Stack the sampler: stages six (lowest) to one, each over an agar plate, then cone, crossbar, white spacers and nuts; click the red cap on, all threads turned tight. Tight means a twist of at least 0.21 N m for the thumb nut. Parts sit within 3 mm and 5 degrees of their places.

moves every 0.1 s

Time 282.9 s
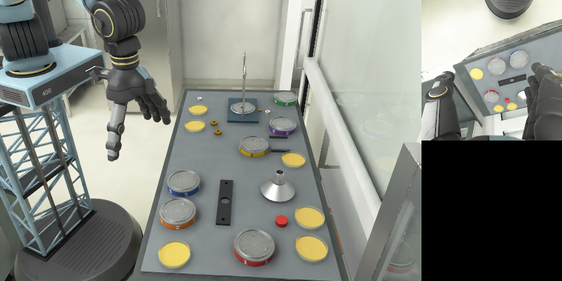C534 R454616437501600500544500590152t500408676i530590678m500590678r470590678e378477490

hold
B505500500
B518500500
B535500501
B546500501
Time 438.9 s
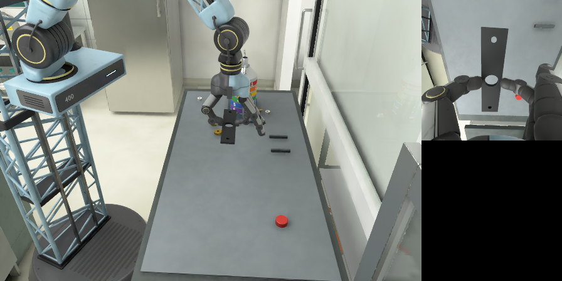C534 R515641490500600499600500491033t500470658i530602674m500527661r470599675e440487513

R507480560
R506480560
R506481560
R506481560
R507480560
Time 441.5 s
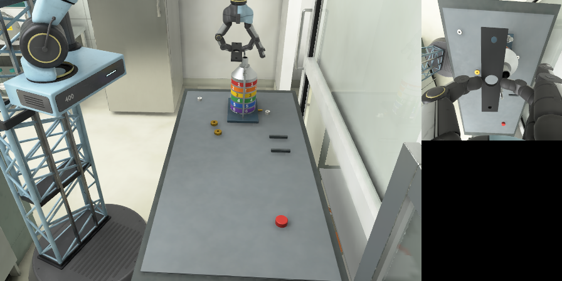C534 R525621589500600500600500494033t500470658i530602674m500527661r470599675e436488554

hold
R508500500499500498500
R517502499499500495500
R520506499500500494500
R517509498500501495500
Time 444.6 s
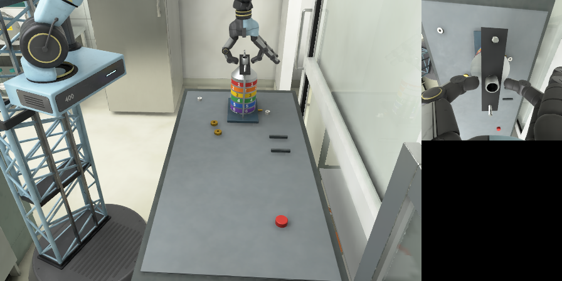C534 R534633589507600499600493493047t500464658i530623659m500534660r470624658e444494558

R499477500500497500500r500501499
R496462501500495501500
R490453505500493501500i500504496
R475460514500492501500i500503497
R460476522500492502500r500502498
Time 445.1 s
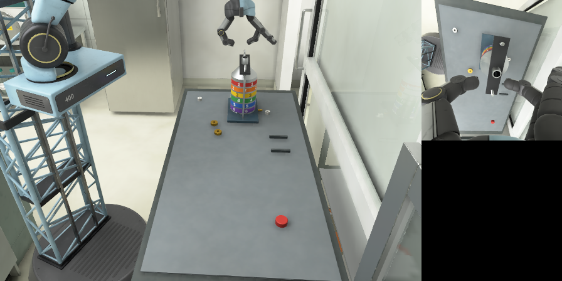C534 R527615593506600500600494505047t500464658i530621660m500534660r470623659e434486554

R451495527500492502500
R450508528500492502500
R449515528500492501500i500503497
R450517528499492501500
R452521527499492502500
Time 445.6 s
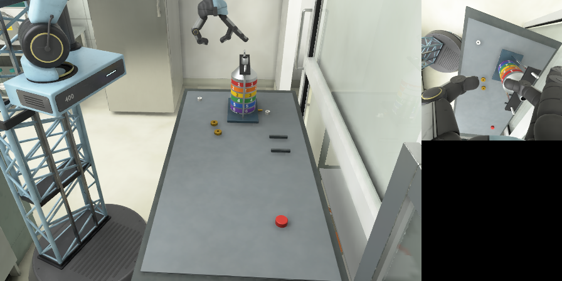C534 R501620607505600500598495519047t500464658i530619662m500534660r470623659e423481556

R455527525500492502500i500503497
R465539519500492502500
R474548514500492501500i500503497
R486556508500492501500i500507494
R494559503500492502500
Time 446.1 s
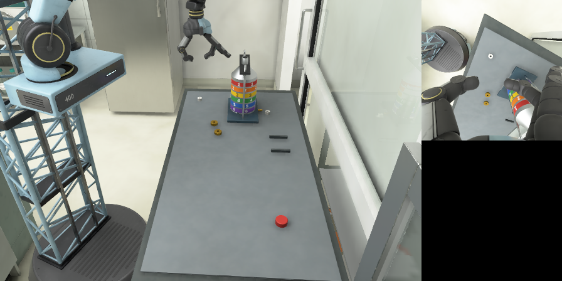C534 R487644615502600499594498533047t500464658i530620661m500534660r470623659e427486565

R499559500500492502500i500508493
R500559499500492501500i500503497
R499557499500493500500
R499554499501493500500
R500542500501494500500
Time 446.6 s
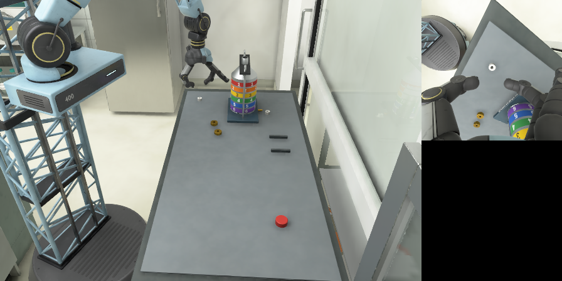C534 R487673615500600499589500546047t500464658i530624657m500534660r470623659e444502575

R500529499500496500500
R500514500
hold
R500500499
hold
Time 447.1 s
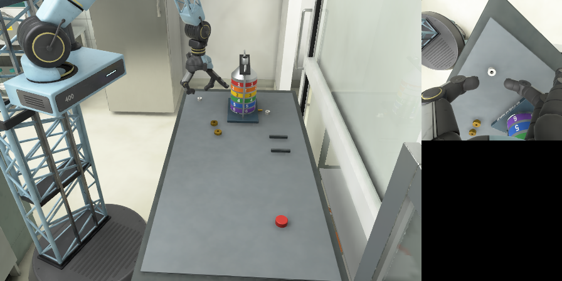C534 R487679615500600499588500547047t500464658i530625657m500534660r470623659e448508578

R499501500
R499508500
R499516501
R499521501
R500521500
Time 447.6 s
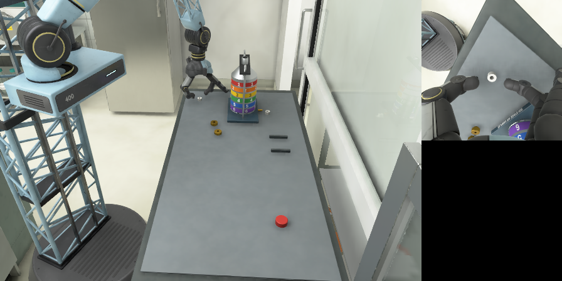C534 R486686616500600499588500547047t500464658i530625657m500534660r470623659e450512581

R499517499
R500511500
R500505500
hold
hold
Rt500502500m500497501r500502498
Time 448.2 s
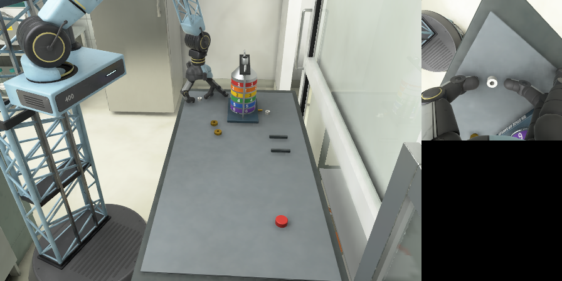C534 R486690616500600499588500547046t500464658i530625657m500534659r470623659e452515583

Rt500504500m500496501
hold
Rt500503500m500495500
Rt500505500m500495500
Rt500505500m500495500
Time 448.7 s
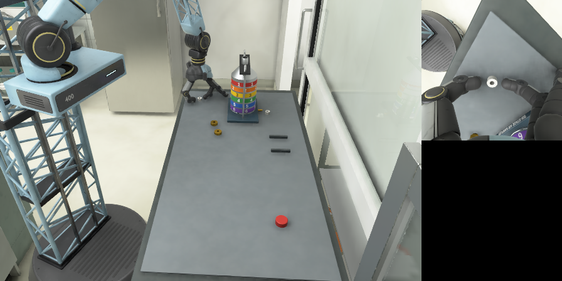C534 R486689616500600499588500547036t500469658i530625657m500528660r470622660e452515583

Rm500495500
Rt500504500m500495500
Rm500495500
Rt500503499m500495500
Rt500503499m500495500
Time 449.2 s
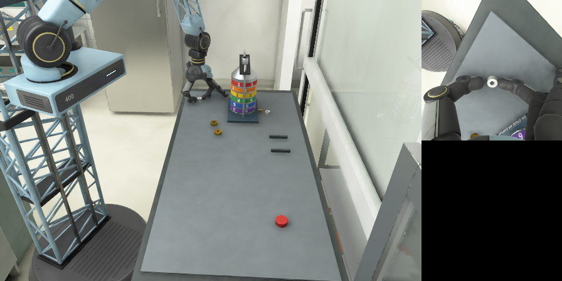C534 R486690616500600499588500547024t500474658i530625657m500521660r470622660e452515583

Rt500504499m500495500
Rt500504500m500495500
Rt500504500m500495500
Rt500499500m500499500
Rt500500499i500499501m500498498r500502498
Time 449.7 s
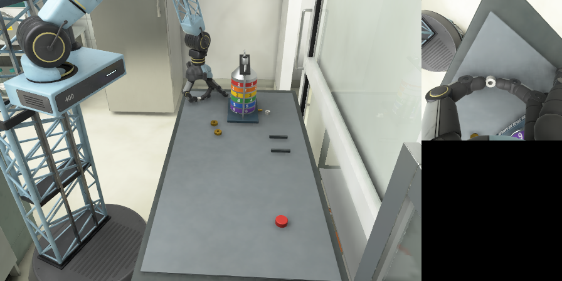C534 R486689616500600499588500547017t500476658i530625657m500517660r470622660e452515583

Rt500502498i500493506m500495497r500499501
Rt500504498m500493497r500494505
R500495500i500492506r500491507
R499487500t500505499i500492506m500493498r500490508
R499472500t500506498i500492506r500492506
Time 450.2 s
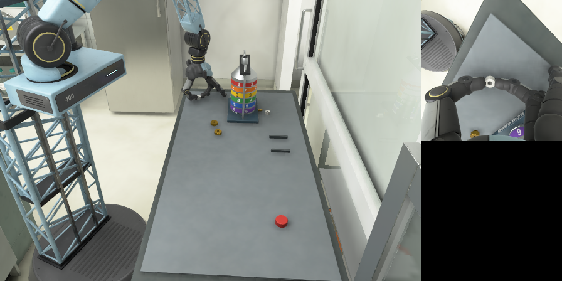C534 R486686616501600499588500547015t500477657i530615665m500515660r470613667e451514582

R500455500i500492505m500493497r500494504
R501442500i500492505
R500436500i500492505m500492496r500497502
R501435500500501501500i500492505r500496502
R502434500i500492505r500496502
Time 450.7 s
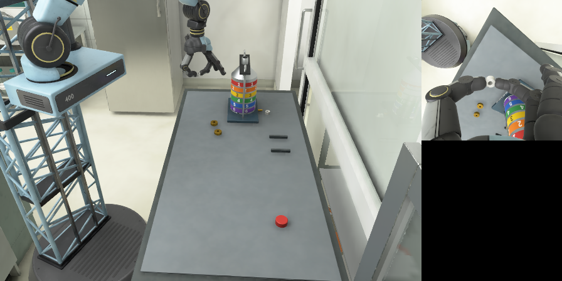C534 R487655616501600499588500547014t500478657i530603672m500515660r470606671e438495570

R509435499i500492504e471471476
R517437498500501501500r500495502
R529444496
R541452494i500497501r500494503
R552463492r500494503
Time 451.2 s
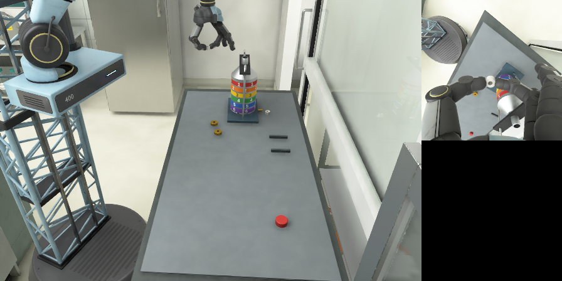C534 R500626614500600500589500546014t500478657i530595676m500515660r470599675e429485559

R559475492499501500500
R564485490
R564491490500501500500
R556495491
R543497493
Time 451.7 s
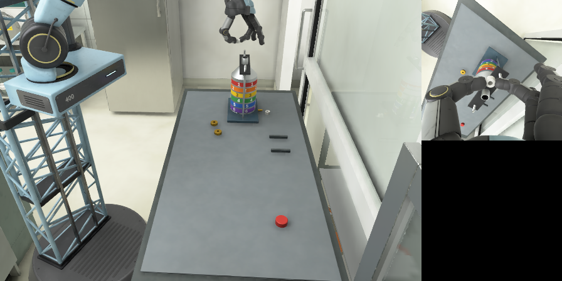C534 R530619609499600499589501545014t500478657i530594676m500515660r470595676e443494557

R526498496
R511498498
hold
hold
R499500500500500499500
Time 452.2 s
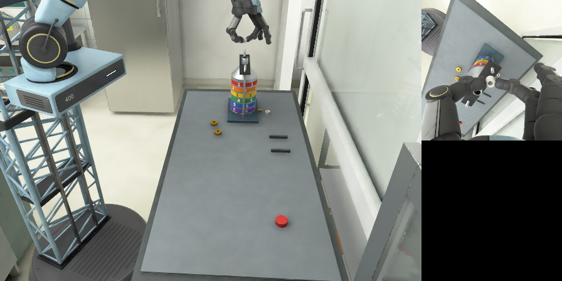C534 R535619608500600499589500545014t500478657i530594676m500515660r470595676e446497557

hold
hold
R501509501
R503518502
R503522501
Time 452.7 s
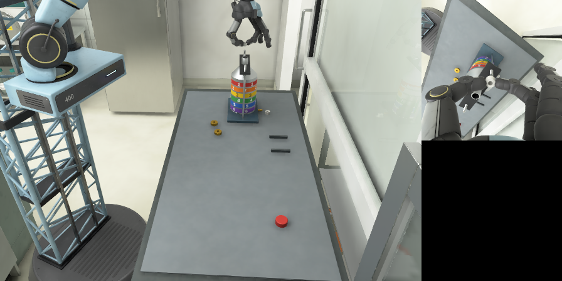C534 R536624609500600499589500545014t500478657i530594676m500515660r470595676e448498558

R502518500
R499513499
R499510500
R500511500
R500512500
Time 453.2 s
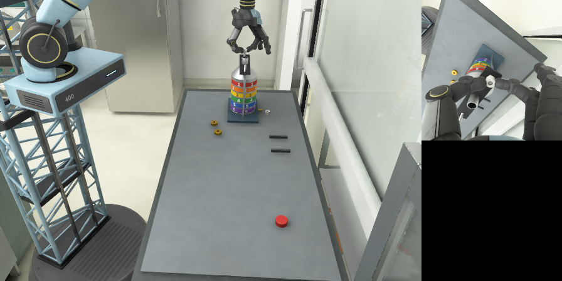C534 R536631609500600499589500545014t500478657i530594676m500515660r470595676e450501559

R500512499
R500509500
R500505500
hold
R499501499
hold
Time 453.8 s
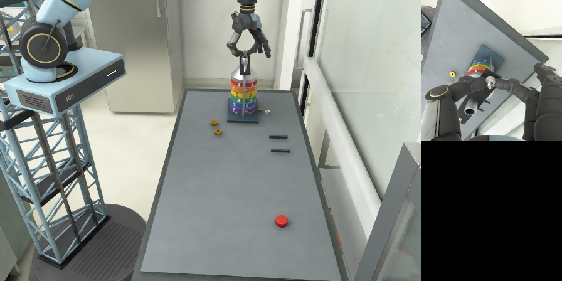C534 R536634609501600499589500545014t500478657i530594676m500515659r470595676e452502560

Rt500503499m500494497
Rt500501500m500498499
R500500500t500499500m500500501
Rm500501500
Rt500499500
Rt500499500m500501500
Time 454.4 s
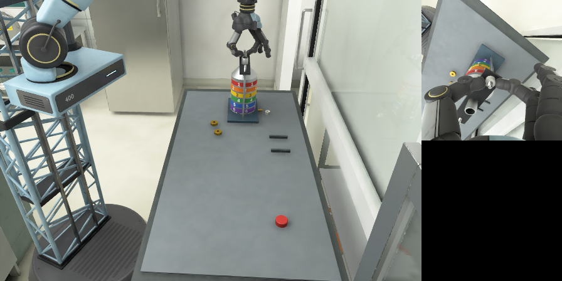C534 R536634609501600499589500545017t500476658i530594676m500516660r470595676e452502560

Rt500497500m500503500
Rt500493500i500510495m500510500r500510495
Rt500491500i500517491m500512500r500517491
Rt500493501i500517491m500512500r500519489
Ri500516489m500509500r500516489
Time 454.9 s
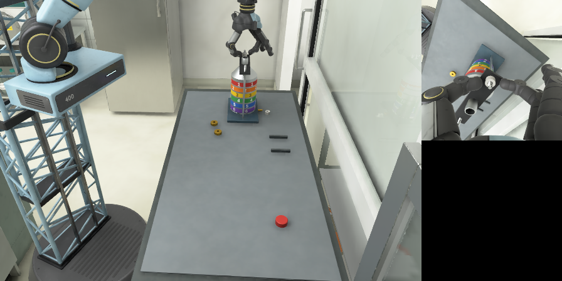C534 R536634609501600499589500545035t500469657i530609669m500527659r470610669e452502560

Ri500514489m500505501r500511491
Rt500496501i500512491m500499501r500510491
Rt500501500m500496501r500507494
Rt500504500
Ri500499501m500498499r500501500
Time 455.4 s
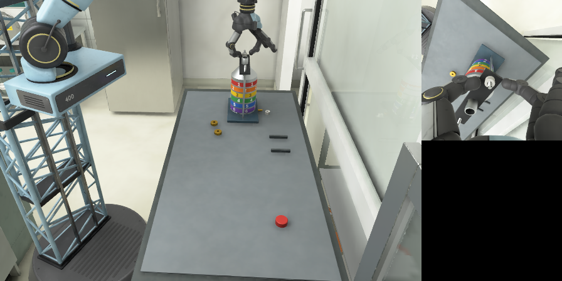C534 R536634609500600499589500545038t500468658i530625657m500529660r470624657e452502560

Rt500505499i500495504m500496498r500494505
Rt500505499i500493506m500494497r500493506
Ri500492506r500492506
R499499499t500504499i500492506m500494498r500492506
R499496499t500503499i500492506m500494498r500492506
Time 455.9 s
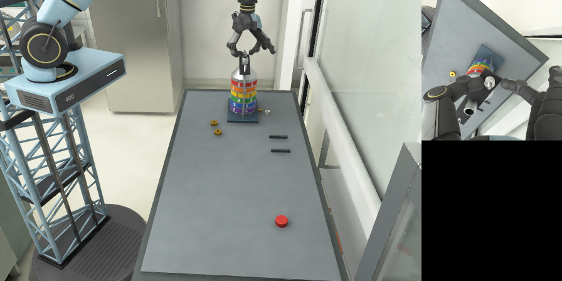C534 R536634609500600499589500545030t500474657i530616664m500527660r470616664e452502560

R499487499t500503499i500492505m500493497r500492505
R500476499t500497501i500511491m500499500r500511491
R504461496r500514489
R511455491501499501500i500512491r500512491
R524473480505493503500i500505496r500505496
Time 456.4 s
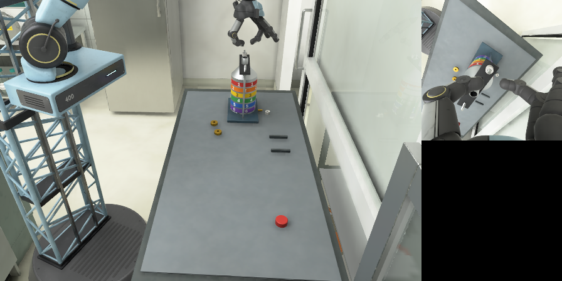C534 R538620607500600500589500545030t500473657i530623658m500526659r470623658e448498557

R536500470508487506500
R543523464511483508500
R543532466512482509500e548544469
R538533468511482509500e544549483
R536532471509483508500e539552498
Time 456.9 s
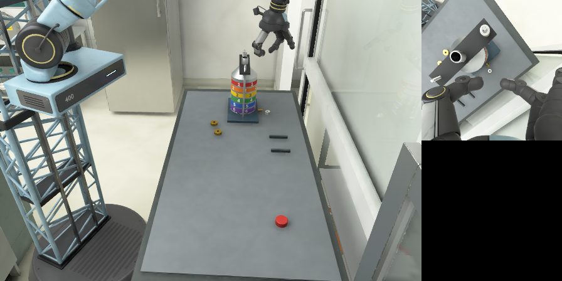C534 R557627591485598515573501569031t500472657i530625657m500526660r470625657e468515543

R531530476508486508500e534552500
R526526480506488507500
R522523481505489506500
R520523483505490506500
R516529486504492505500
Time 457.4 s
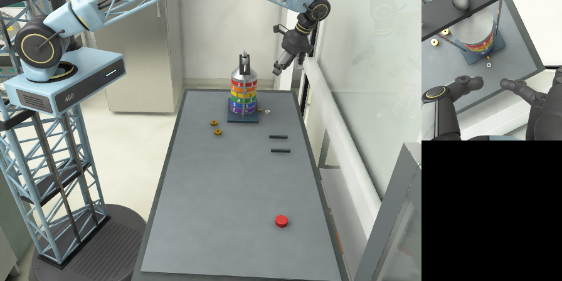C534 R570641581469593520555500584031t500472657i530625657m500526660r470625657e484543541

R512535488503492505500e518556502
R506539492502493504500e515552508
R497547499501496503500e508536508
R487553505
R480554509
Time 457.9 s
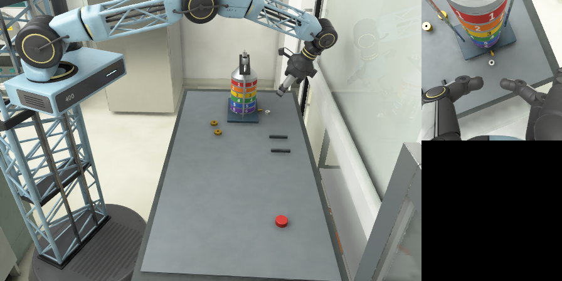C534 R571663578461590520547501588031t500472657i530625657m500526660r470625657e491564543

R479548510500500499500
R484536508
R489523505
R495511503
R498503501
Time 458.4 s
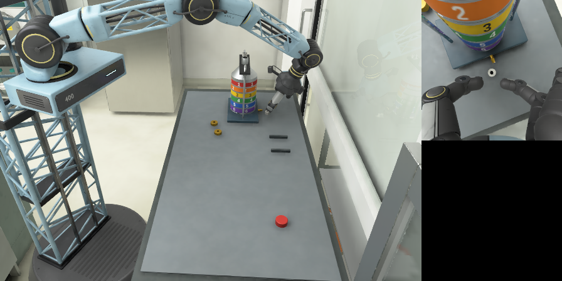C534 R564680582461590520547500588031t500472657i530625657m500526660r470625657e491565544

hold
hold
R497507501
R494514503
R492519504
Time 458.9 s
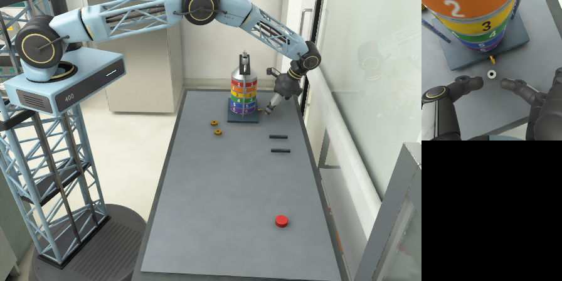C534 R563683582462590520547500588031t500472657i530625657m500526660r470625657e491566544

R493517503
R493515502
R495510502
R496507502
Rr500496503
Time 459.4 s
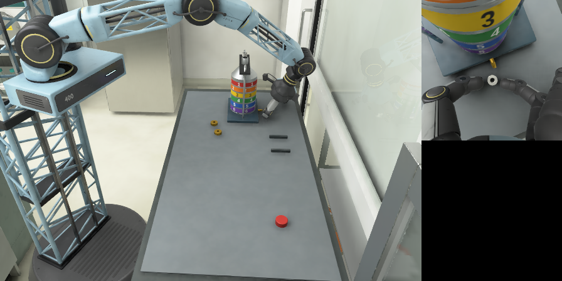C534 R561688583464591522548498588031t500472657i530625657m500526660r470628654e491566543

Rr500495504
Rr500495505
Rt500502500m500499500r500496504
Rt500505500m500496500r500497503
hold
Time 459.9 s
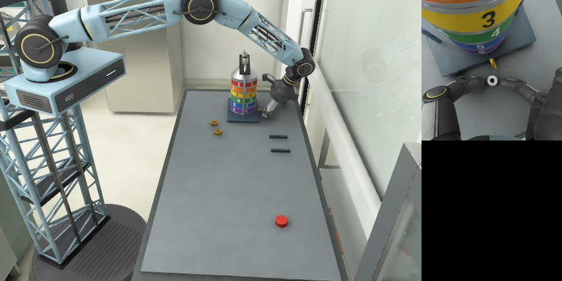C534 R561688583464591523548497588028t500473657i530625657m500525660r470627655e491565543

Rm500496501
Rt500503501m500496501
Rm500495500
Rt500503500m500495500
Rt500504500m500495500
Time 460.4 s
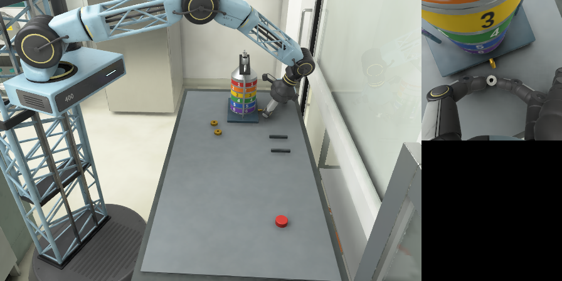C534 R561688583465591523548497588017t500478658i530625657m500518660r470626655e491565543

Rm500495500
Rt500500499m500498499
Rt500501498i500497503m500496497r500497503
Rt500503497i500493506m500493496r500493507
R499503501i500493506m500493496r500489509
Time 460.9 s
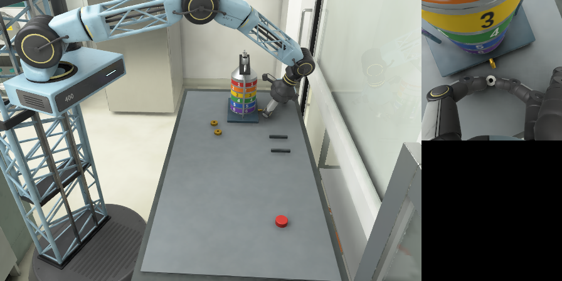C534 R561688583464591523548497588013t500479657i530620661m500516660r470626655e491565543

R501496499497499503500t500505498i500492506m500493497r500491508
R505487497497501503500i500492506m500493497r500493506
R511471492497503503500i500492506r500493506
R516456489498506502500i500492505r500492506
R515444486499508501500t500503499i500492505m500495498r500492506
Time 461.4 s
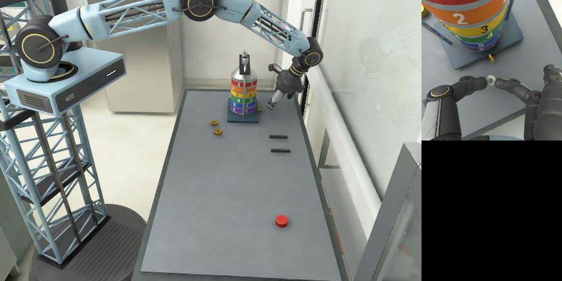C534 R566675580464590523554500584013t500479658i530608669m500516659r470616664e490562542

R509441485500510500500t500502499m500497499r500492506
R499439485500510500500i500496502r500492505
R490440485500510501500i500499500r500496502
R480444485500509501500e478444476
R473450486500508501500t500503499m500495498r500497502e473443471
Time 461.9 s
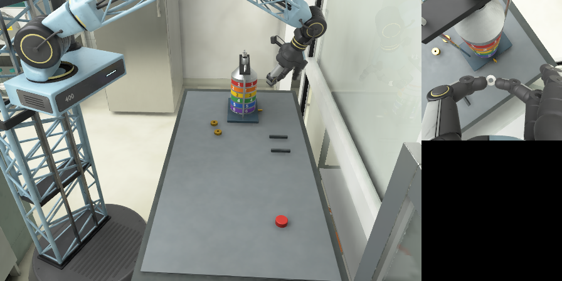C534 R563647574468590528566500575014t500479658i530604672m500516660r470608670e482537533

R466455486500508501500i500499500r500496502e471445465
R461457488500509501500i500498501r500495503e467446465
R458459489500509501500t500504498i500496502m500494497r500495503
R457459489500509500500i500494503m500493497r500494503
R462465490501507500500i500494503r500494503
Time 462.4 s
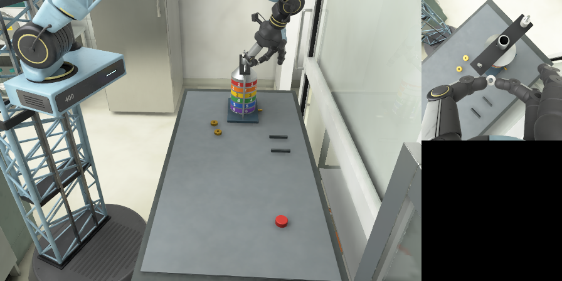C534 R542623567474591533578499562013t500479658i530599674m500516660r470600674e464508519

R471474492501505501500t500505498i500495503
R483486495500503502500m500492497r500496502
R494495499i500498501
Ri500498501m500493497
Rt500503499i500501500m500496498r500501499
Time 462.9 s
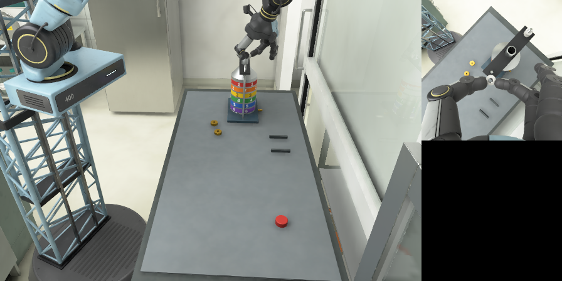C534 R535618565474590534581500559013t500479658i530595676m500515660r470595676e455499518

Ri500506497r500505497
R498504503i500508496r500508496
R495511508i500508496r500508496
R494518510i500506497r500506497
R495520508
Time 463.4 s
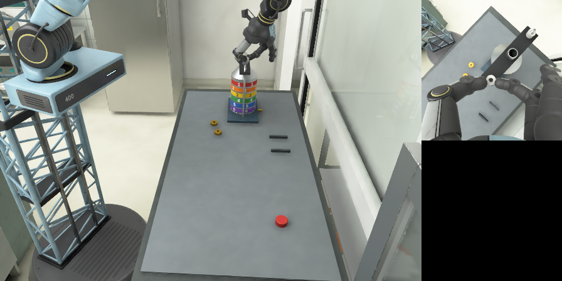C534 R534623568474590534581501559013t500479658i530605672m500516660r470604671e457500518

R497518504t500503499i500502498r500503498
R499513501
R500511500
R500512500
R499513500
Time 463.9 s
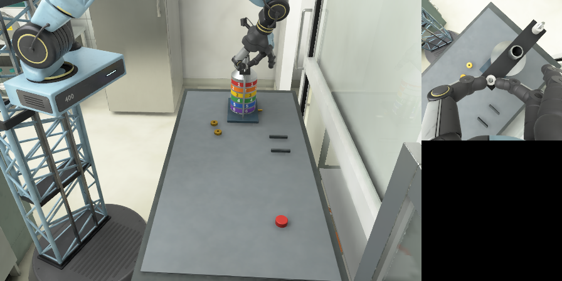C534 R533631569474590535581501559013t500479658i530606670m500516660r470607670e460503519

R499511500
R500507500
R500504500
hold
Rt500503498i500499501m500495498r500498501
Rt500504498i500496502r500496503
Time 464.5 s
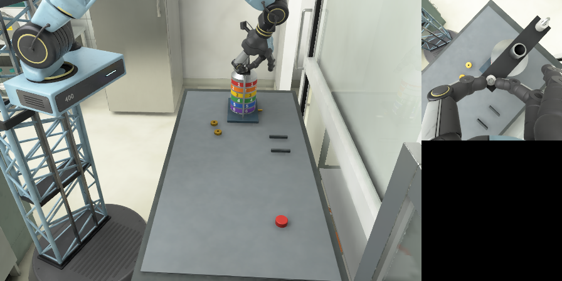C534 R533633569474590534581501559013t500479658i530606670m500516660r470606670e461505518

R500501499t500502499i500498501m500497499r500498501
R500500499t500500501i500501499m500499500r500501499
Rt500499500m500501500
R500500500t500499500
R500495500497500497500t500498500m500501500
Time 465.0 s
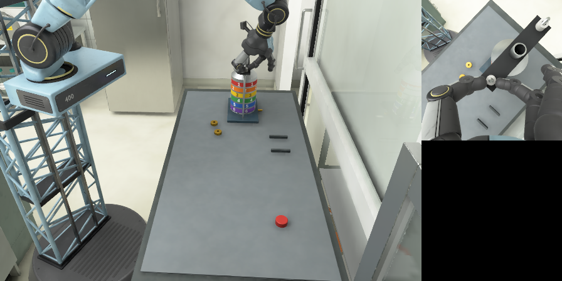C534 R533633569474590534581501559015t500478658i530606670m500517660r470606670e461505518

R499488501491500493500t500498500m500502500r500501500
R497477503484500488500t500494500i500503499m500506500r500503499
R497469504479500484500t500492500i500509494m500509500r500510494e462465530
R498468503479500484500t500495500i500511493r500513491e463470525
R499474501482500487500i500512492r500512491e471478522
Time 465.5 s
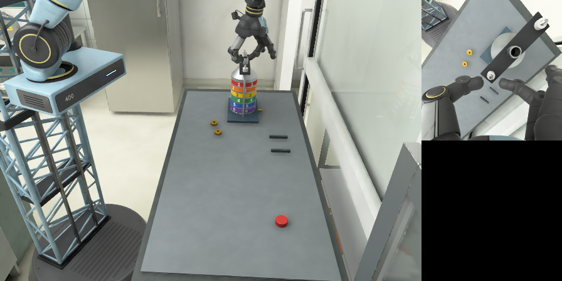C534 R533622570493599510581500559030t500472658i530614665m500525660r470615665e446491530

R500484500489500492500i500509493r500509493e482488518
R501493501495499497500i500506495
Rr500503497
R500500499499500500500i500503497
Ri500505496r500501499
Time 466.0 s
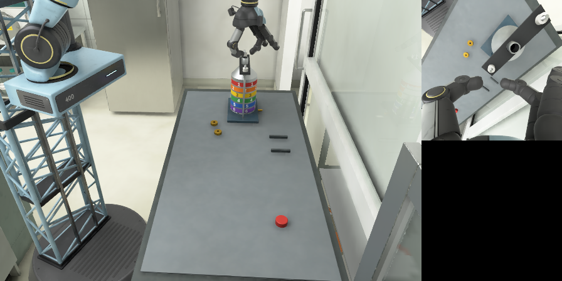C534 R533618569500600499581500559032t500471658i530620661m500527660r470622659e442488534

Rr500504496
hold
Rt500497504m500503503r500504496
Rt500484514m500518513
Rt500460520m500541519r500504496
